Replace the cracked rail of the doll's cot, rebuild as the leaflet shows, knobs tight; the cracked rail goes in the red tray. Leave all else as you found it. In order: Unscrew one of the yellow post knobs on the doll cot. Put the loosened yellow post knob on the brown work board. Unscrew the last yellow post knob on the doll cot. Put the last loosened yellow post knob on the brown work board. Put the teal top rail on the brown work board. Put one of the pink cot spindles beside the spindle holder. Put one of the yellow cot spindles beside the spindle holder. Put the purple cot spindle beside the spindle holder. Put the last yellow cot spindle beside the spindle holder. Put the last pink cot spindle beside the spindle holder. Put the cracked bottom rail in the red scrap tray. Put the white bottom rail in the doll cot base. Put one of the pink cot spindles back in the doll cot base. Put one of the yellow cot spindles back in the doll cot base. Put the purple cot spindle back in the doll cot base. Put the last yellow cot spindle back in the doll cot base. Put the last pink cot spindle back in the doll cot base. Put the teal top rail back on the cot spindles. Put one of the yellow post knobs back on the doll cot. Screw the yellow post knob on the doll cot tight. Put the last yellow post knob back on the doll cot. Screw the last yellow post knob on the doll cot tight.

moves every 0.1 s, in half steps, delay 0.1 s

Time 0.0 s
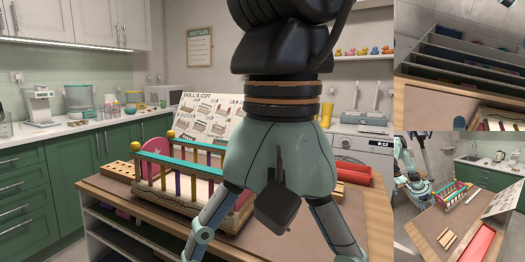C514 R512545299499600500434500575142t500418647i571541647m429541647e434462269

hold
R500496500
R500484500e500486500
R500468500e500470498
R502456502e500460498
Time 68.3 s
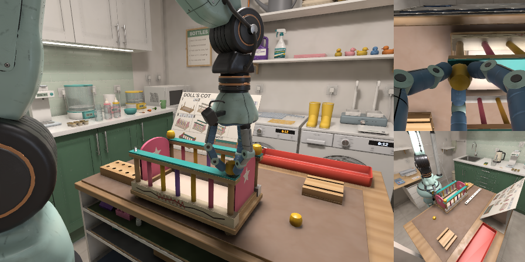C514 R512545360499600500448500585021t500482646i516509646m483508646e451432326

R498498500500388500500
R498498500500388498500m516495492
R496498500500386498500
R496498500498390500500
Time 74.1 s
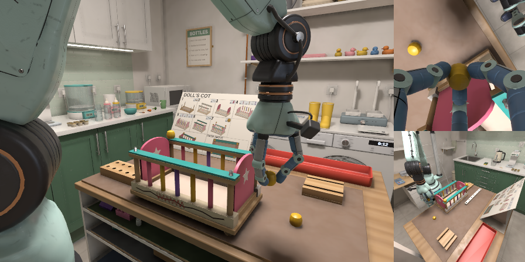C514 R531551356499600500403499526021t500481646i516510646m485509646e467437331

R525604493500568498500
R523592494500558498500
R515566496500538498500
R506544497500520498500
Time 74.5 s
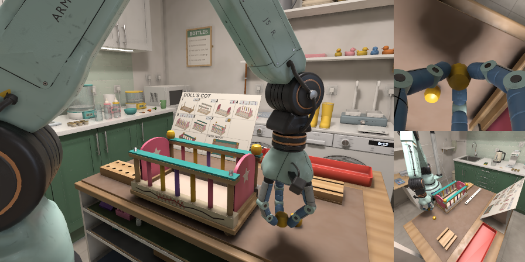C514 R538573354499600500427500568021t500481646i515510646m485509646e484446336

R500536498500508498500
R500532500
R500520500500500500500
hold
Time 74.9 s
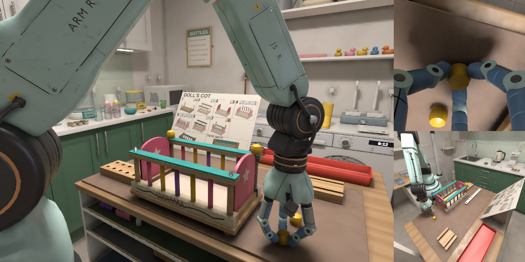C514 R539581353500600500434500575021t500481646i515510646m485509646e489450338

hold
R500500500
hold
hold
hold
R500500500
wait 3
Rt500513494i486489492m512492494
Rt500506497i493495496m506496497
Rt500499500i500501500m499500500
Rt500498500i502501500m498501500
Rt500496500i503502500m497502500
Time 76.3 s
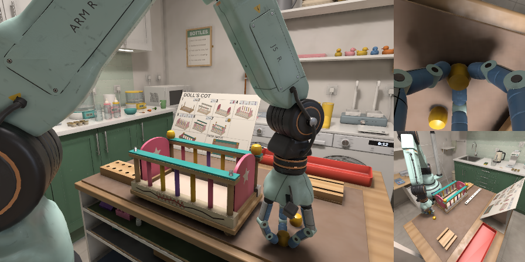C514 R539581353500600500433500575023t500480647i516510646m484509646e489450338

Rt500495500i505502500m496503500
Rm496502500
Rt500498500
hold
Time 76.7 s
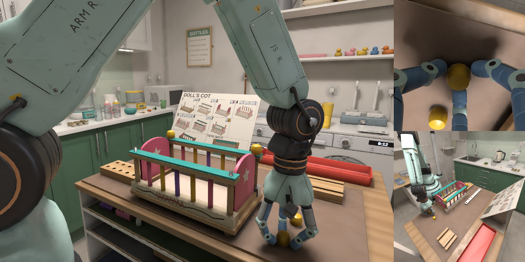C514 R539581353500600500433500575032t500475647i520513646m480512646e489450338

R500480500
R500448500
R496416504500506500500
R487394509500514500500t500499500i502500500m498501500
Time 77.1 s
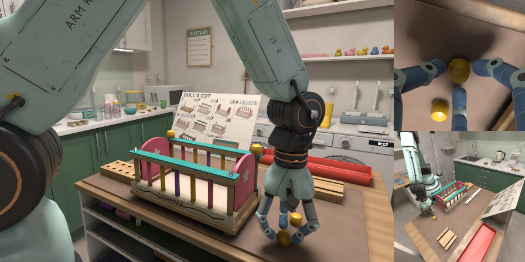C514 R539576354500600500433500575034t500474647i521513646m478512646e486448337

R472388515500528500500t500489500i511505500m490506500
R460388520500546500500t500489500
R451392527500558502500
R444396530500562502500i503502500
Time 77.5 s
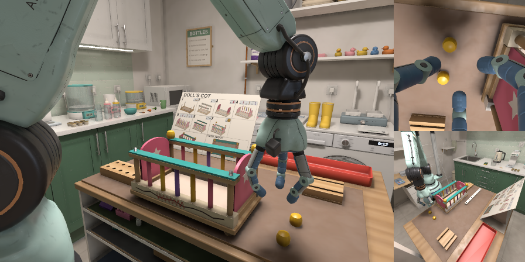C514 R533553356501600500451501587051t500466647i529516647m472516646e469438332

R427424538500562502500
R406462548502560502500
R393490555502558502500
R391498558502558502500
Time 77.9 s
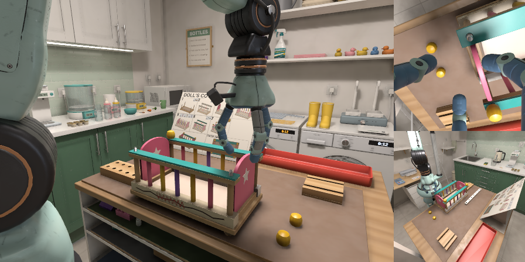C514 R518537364501600499494501600057t500463647i532518647m469518646e452433326

R389500560502558502500
R389500558502558504500
R402500550502552504500
R421500540502542504500
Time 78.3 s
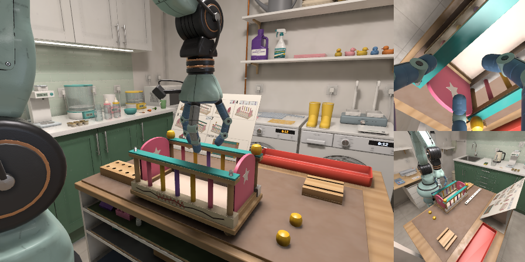C514 R494536376501600499536500593057t500463647i532518647m468518646e443431321

R449500527502526502500
R479502512500512502500
hold
hold
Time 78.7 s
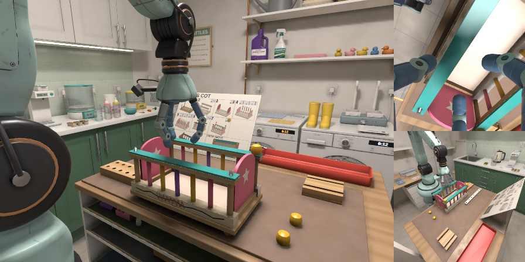C514 R483536382501600499555501583057t500463647i532518647m468518646e442431320

hold
hold
hold
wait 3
R498524498
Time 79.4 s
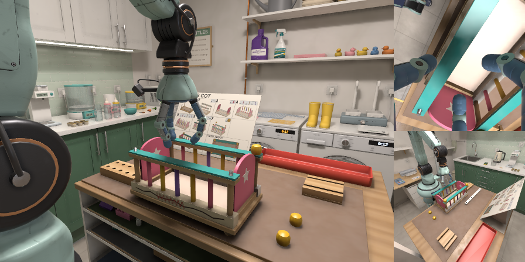C514 R483537382500600499555501583057t500463647i532518647m468518646e442431320

R498548498
R500552498
R500540498502500500500
R498534498
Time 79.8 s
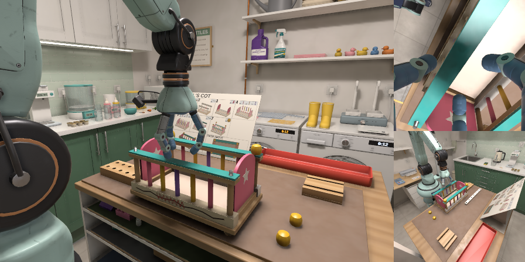C514 R483544382500600499555501583057t500463647i532518647m468518646e445431324

R498530500
R500518502
hold
hold
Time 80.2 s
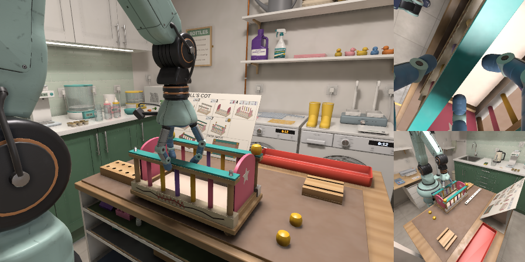C514 R483550382499600500555501583057t500463647i532518647m468518646e447432327

Rt500506500i495497500m504497500
Rt500512500i490494500m510494500
Rt500512500i490494500
Rt500511500i490494500m510494500
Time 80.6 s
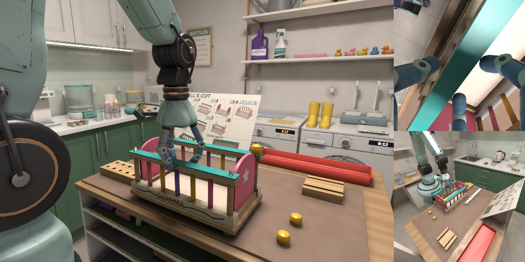C514 R483550382499600500555500583047t500469647i528516647m472516646e447432327

Rt500501499i498499499m501499499
Rt500504497i495497497m504497497
Rt500509495i491493494m508494495
Rt500510496m509494496
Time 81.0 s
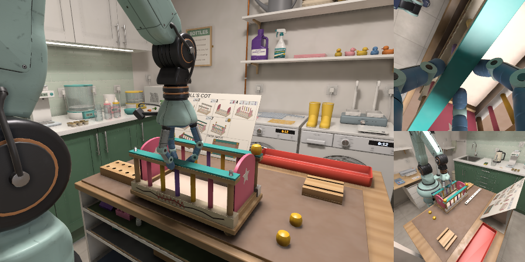C514 R483550382499600500555500583035t500474647i521513646m479513646e447432327

Rt500512496i493493497m508493497
Ri496493498m504493498
hold
R500498500i497492498m502493498
hold
R500498500i498491498m501492498
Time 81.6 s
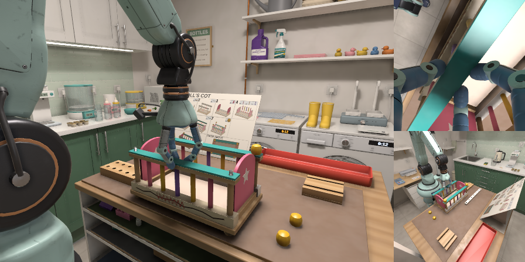C514 R483550382499600500555500583028t500475646i516512644m484512644e447432327

Rt500511496i493494496m506494497
hold
hold
hold
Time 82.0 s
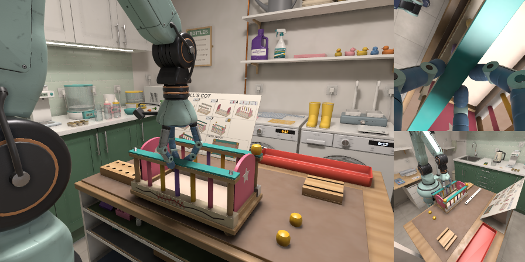C514 R483550382499600500555500583026t500474646i514512644m485512644e447432327

hold
R500498500
R500494500
R500490500
R500490500
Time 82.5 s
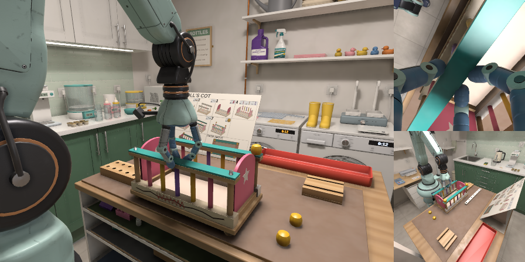C514 R483550382499600500555500583025t500474646i513511643m486511644e446432326

R500490500
R500488500
R500488500
R500488500
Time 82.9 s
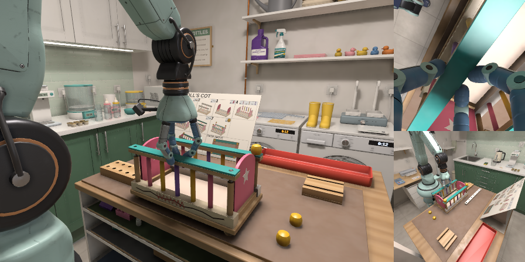C514 R483547382500600500555500583025t500474646i513511643m486511644e445432325

R500488500
R500490500
R502490500
R502490500
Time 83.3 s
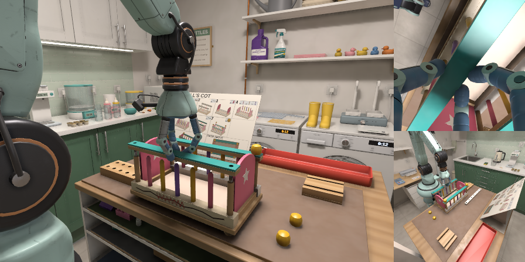C514 R483545382500600500555500583025t500474646i513512643m486511644e445431324

R500488500
R498492500
R500496500
hold
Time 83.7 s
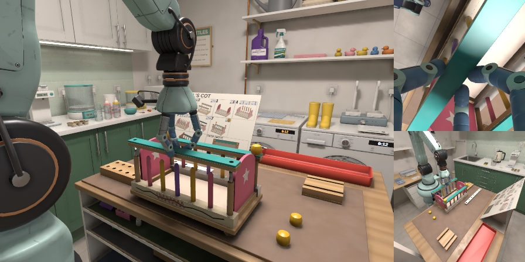C514 R483543382500600500555500583025t500474646i513512643m486511644e444431322

hold
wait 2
R509478511
R519458526
R543462551498500502500
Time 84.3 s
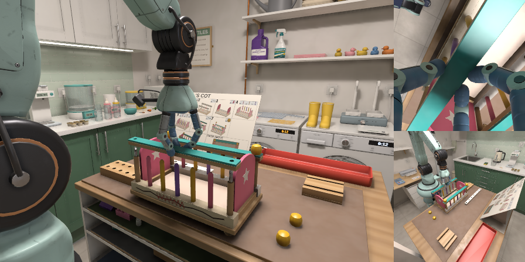C514 R484541382500600500555500583025t500474646i513512643m486511644e444431322

R562480573
R575488589
R573492589
R571494586500498500500
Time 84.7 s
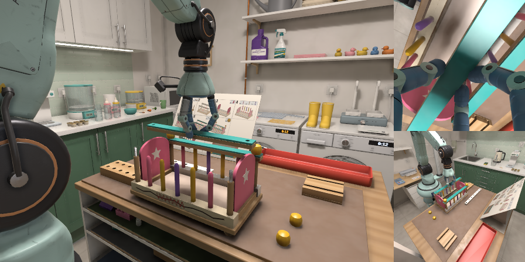C514 R496535397498600498555502583025t500474646i513512643m486511644e452434334

R571500586
R567520582500500498500
R564544577498500498500
R553572564i497494498
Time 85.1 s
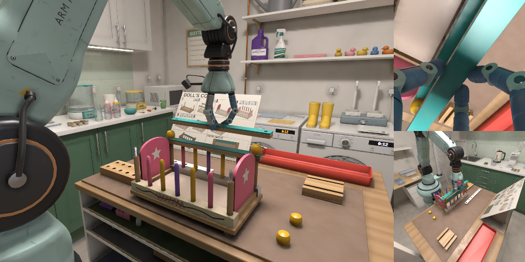C514 R511536415498600498555503584025t500474646i513512643m486511644e465443351

R542590553
R537598544
R535598544500500500500
R535596544
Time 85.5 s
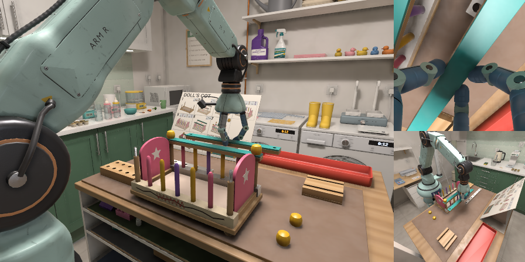C514 R521553428498600496555504584025t500474646i513512643m486511643e476457366

R534592542
R527574531
R518554520500498500500
R511542511
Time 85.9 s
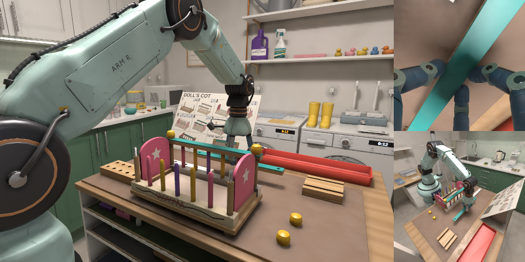C514 R528572436497600495555505584025t500474646i513512643m486511644e483472376

R505536507
R502532502502500498500
R500530500
R498518500
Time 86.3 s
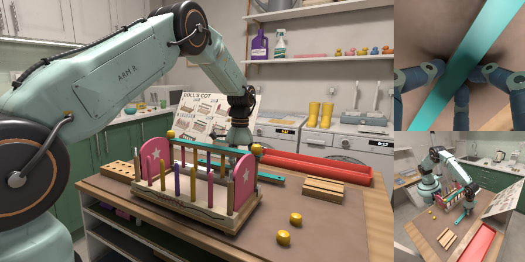C514 R530580438497600495554505584025t500474646i513512643m486511644e486478379

hold
R500504500
hold
R500500500
Ri498493498m503494498
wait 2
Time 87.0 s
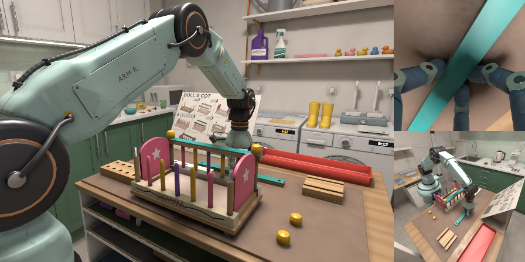C514 R530582438498600496554505584024t500474646i513512643m486512643e486479379

R500500500
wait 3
Ri497495498m503495498
Rt500505498i499497499m501497499
Rt500499500i501500500m499500500
Rt500497500i502501500m498501500
Rt500496500i504502500m496502500
Rt500495500i508503501m492503501
Rt500497500i510503502m490503502
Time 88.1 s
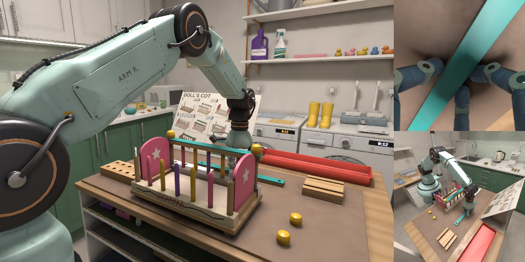C514 R530582438498600496554505584032t500471646i515514643m484513644e486479379

Rt500499500i509502503m492502502
Rm495501502
R498482500i504500502m497500502
R496452498t500501500i503499501
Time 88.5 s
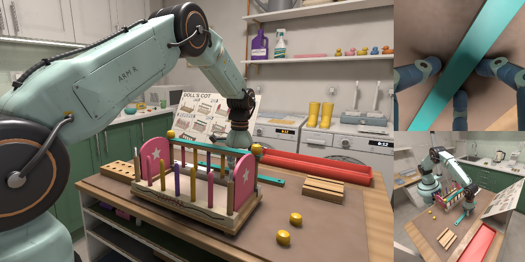C514 R530582438498600496554505584044t500468647i524516646m475516646e486479379

R481426488500490500500t500512500i492494500m508494500
R457412471500476500500t500504499i496497499m504497499
R440408461500466500500t500504500i496498500m504497500
R432408456500462500500t500504500i496498500m504498500
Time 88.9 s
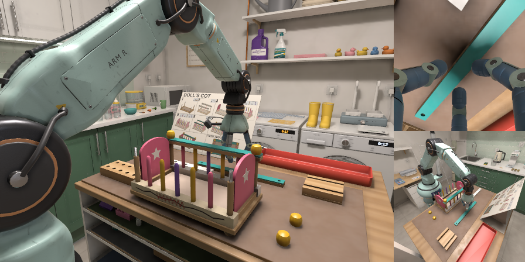C514 R523565434499600496544504590033t500475646i521512646m478512646e481468374

R429410454500462500500t500504500
R431412454500462500500t500501500i499500500m501499500
R423426449500460502500t500504498i494497497m507496497
R414448442500460502500t500501500i499500500m501499500
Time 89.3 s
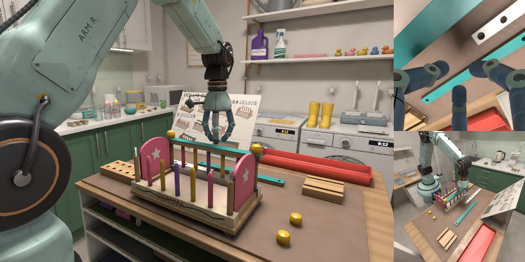C514 R508547424500600498517502599027t500478646i518511646m481511647e468450361

R404468437500460502500t500504499i495497498m505497498
R401484435500462502500t500507497i492495496m508495496
R399494434500462502500t500509496i488493494m512493494
R397498434500462502500t500497502i504502503m496503503
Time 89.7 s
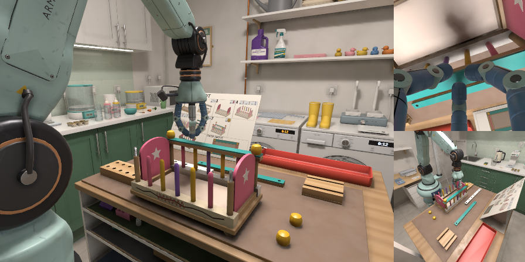C514 R488541410501600499488501599011t500485644i511506643m489506643e455438345

R397498434500462502500
R399498434500462502500m491505504
R421510447500470502500m496502501
R449530466500482502500
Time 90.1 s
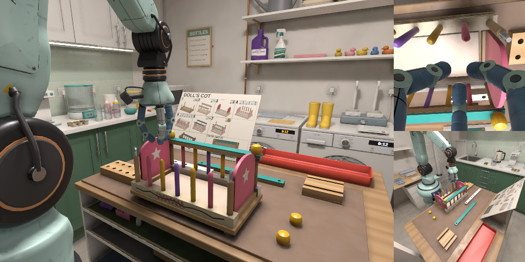C514 R466541396501600500461501592022t500480647i516509647m484509647e445432329

R479532488498492502500
R492518497
hold
hold
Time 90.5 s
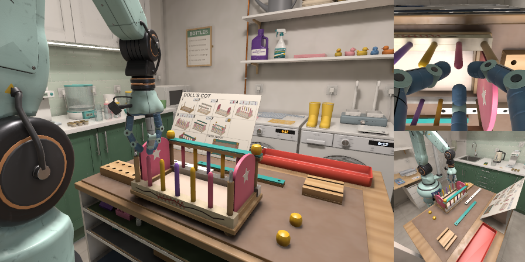C514 R462546393500600499456501590023t500480647i517510647m483510647e444432327

R502502500t500501500i499499500m501500500
R502516500t500505500i495497500m504498500
R502532498t500505500
R500536498t500505500i495497500m504497500
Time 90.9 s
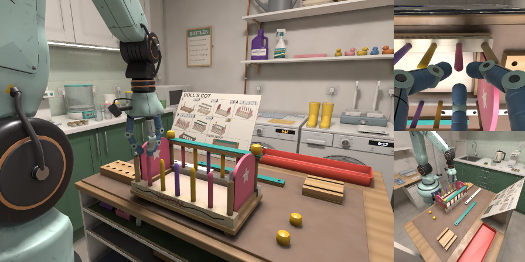C514 R462548393500600499456501590018t500483647i514508647m485509647e445432328

R500530500t500505500i495497500m505497500
R500518500t500505500i495497500
Rt500505500i495497500m505497500
Rt500503498i495497497m504498497
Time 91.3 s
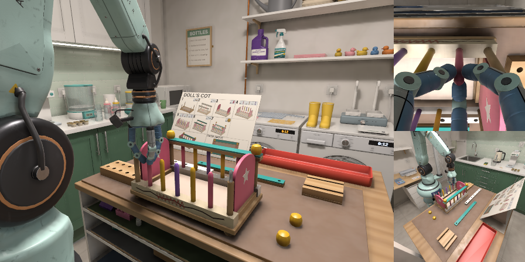C514 R462553393500600499456501590009t500488647i510506648m488507648e446433332

Rt500506496i491495494m509495494
R500498500i491495493m509495494
R500480500i492496495
R500456500
R500434500
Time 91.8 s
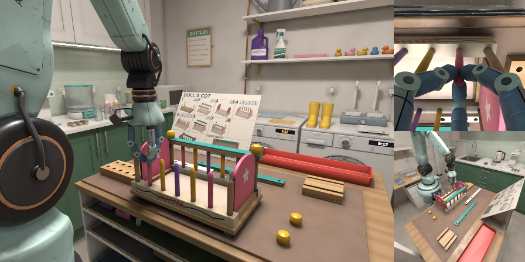C514 R462552393500600499456501590007t500488646i509505647m489506646e445432330

R500418500
R500404504
R497394512
R486402537
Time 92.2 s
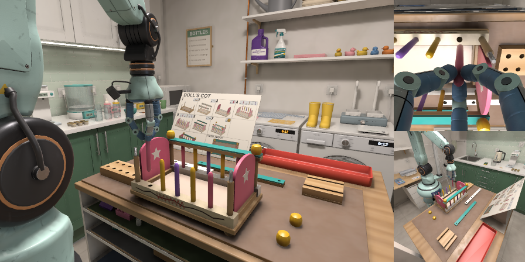C514 R462534393500600499456501590007t500488646i509505647m489506646e442431320

R473422561
R457458582
R442496586500498502500
R429532579
